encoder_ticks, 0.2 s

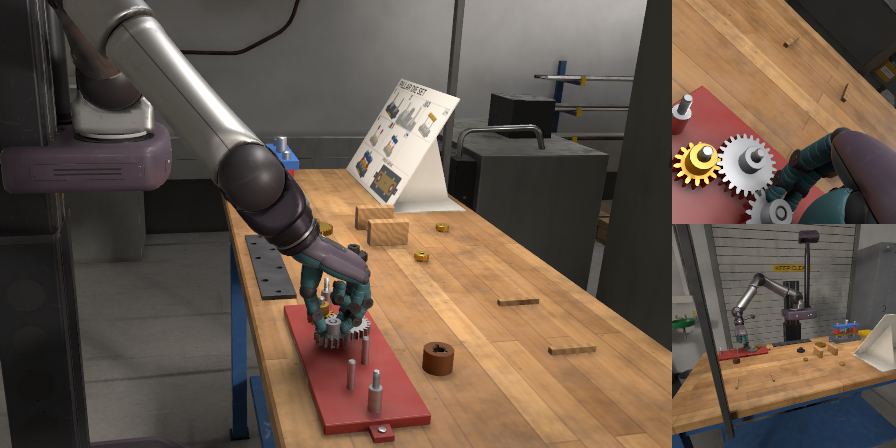R joints 90 63 35 78 9 38 -88, 368 -477 50, 0 0 -100, 99 12 0, 14, tips 16 31 124, 24 59 125, 6 60 125, -10 43 56, -22 42 51. Torso joints 762. Base. Camera 181 -1253 447, 22 92 -31, 97 -22 4
3074,2769,2451,2932,2150,2481,1047,14,16,31,124,24,59,125,6,60,125,-10,43,56,-22,42,51,762,0,0,2048

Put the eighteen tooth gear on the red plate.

3073,2777,2450,2930,2149,2476,1043,0,17,51,117,22,49,121,6,49,120,-11,43,56,-22,42,51,762,0,0,2048
